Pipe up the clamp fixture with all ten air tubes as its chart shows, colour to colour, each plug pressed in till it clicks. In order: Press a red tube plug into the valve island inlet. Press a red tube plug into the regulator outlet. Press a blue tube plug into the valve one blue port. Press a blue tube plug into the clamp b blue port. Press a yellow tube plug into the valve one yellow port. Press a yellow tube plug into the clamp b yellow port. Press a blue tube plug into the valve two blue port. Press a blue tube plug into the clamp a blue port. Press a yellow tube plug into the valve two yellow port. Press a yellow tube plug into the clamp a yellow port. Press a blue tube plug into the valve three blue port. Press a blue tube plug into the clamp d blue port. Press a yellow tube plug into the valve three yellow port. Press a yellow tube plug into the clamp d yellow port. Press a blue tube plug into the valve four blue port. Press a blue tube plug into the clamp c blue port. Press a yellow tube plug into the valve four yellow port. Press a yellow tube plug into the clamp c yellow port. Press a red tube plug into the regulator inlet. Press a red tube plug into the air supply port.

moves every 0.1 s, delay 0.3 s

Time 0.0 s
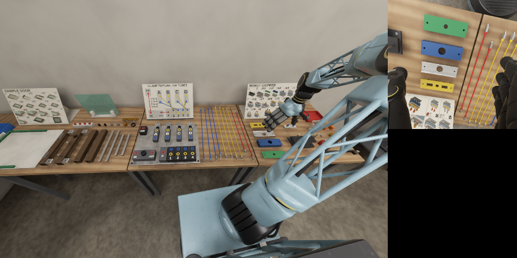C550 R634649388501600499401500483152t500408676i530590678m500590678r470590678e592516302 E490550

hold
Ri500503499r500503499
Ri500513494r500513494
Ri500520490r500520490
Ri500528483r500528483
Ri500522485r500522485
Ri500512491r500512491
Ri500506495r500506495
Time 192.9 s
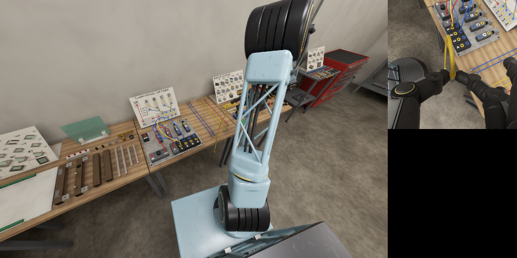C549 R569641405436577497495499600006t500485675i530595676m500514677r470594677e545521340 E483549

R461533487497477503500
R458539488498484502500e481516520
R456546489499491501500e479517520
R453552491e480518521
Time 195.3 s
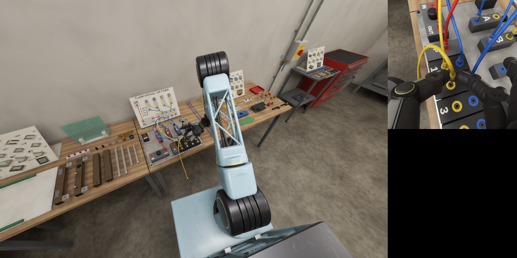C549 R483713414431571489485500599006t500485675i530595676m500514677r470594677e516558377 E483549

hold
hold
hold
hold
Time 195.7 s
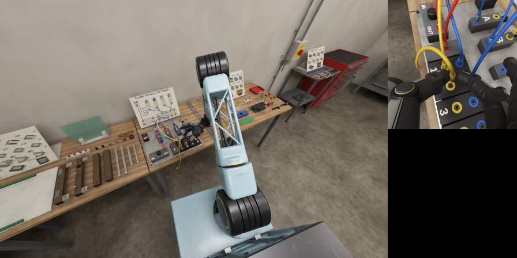C549 R482713414431571490485500599006t500485675i530595676m500514677r470594677e516558377 E483549

hold
hold
hold
hold
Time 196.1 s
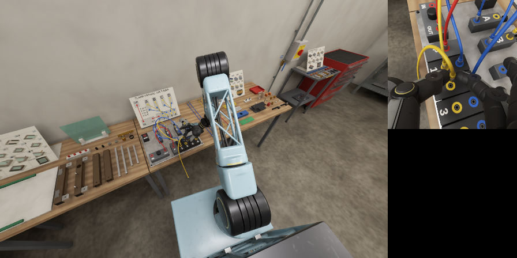C549 R482713414431571490485500599006t500485675i530595676m500514677r470594677e516558377 E483549

hold
hold
hold
hold
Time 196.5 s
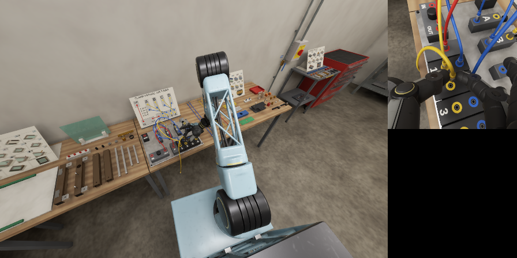C549 R482713414431571490485500599006t500485675i530595676m500514677r470594677e516558377 E483549

hold
hold
hold
hold
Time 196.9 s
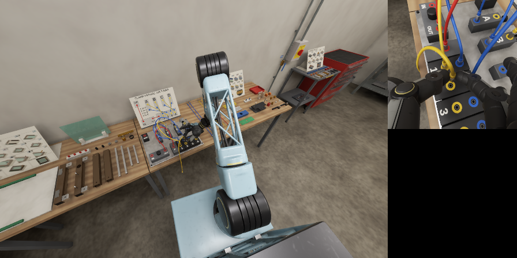C549 R482713414431571490485500599006t500485675i530595676m500514677r470594677e516558377 E483549

hold
hold
hold
hold
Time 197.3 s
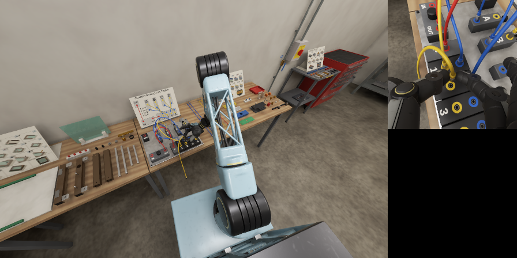C549 R482713414431571490485500599006t500485675i530595676m500514677r470594677e516558377 E483549

hold
hold
hold
hold
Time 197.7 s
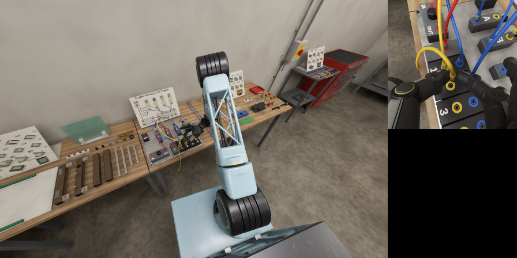C549 R482713414431571490485500599006t500485675i530595676m500514677r470594677e516558377 E483549

hold
hold
hold
hold
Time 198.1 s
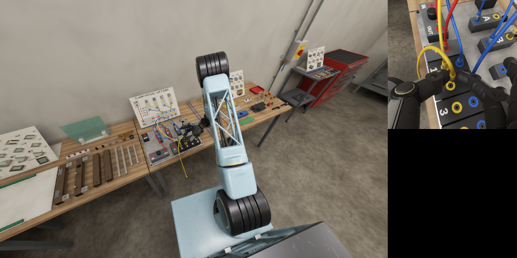C549 R482713414431571490485500599006t500485675i530595676m500514677r470594677e516558377 E483549

hold
hold
hold
hold
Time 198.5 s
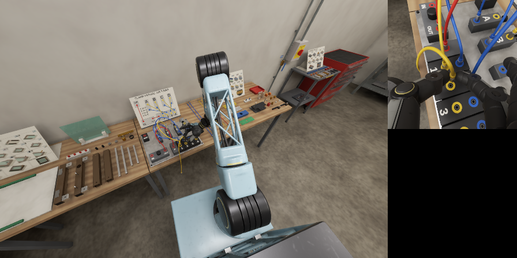C549 R482713414431571490485500599006t500485675i530595676m500514677r470594677e516558377 E483549

hold
Rt500521490m500465480
hold
hold
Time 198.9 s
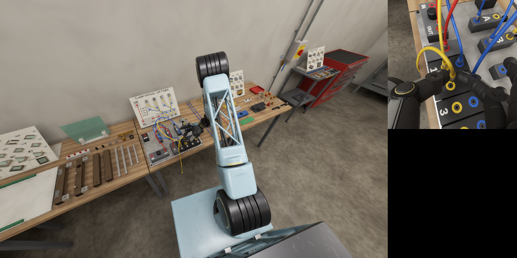C549 R482713414431571490485500599006t500485675i530595676m500514677r470594677e516558377 E483549

hold
hold
R501503500e498504502
R502507500500500501500e499508505
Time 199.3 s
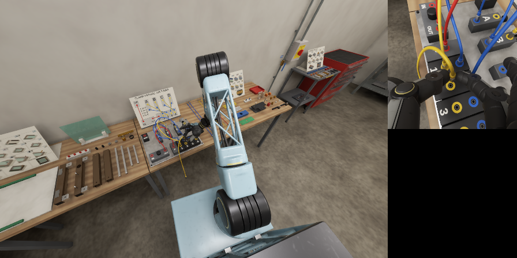C549 R482713414431571490485500599006t500484675i530595676m500514677r470594677e516558377 E483549

R504512500499500502500
R506515500499500502500
R505515499
R502512499
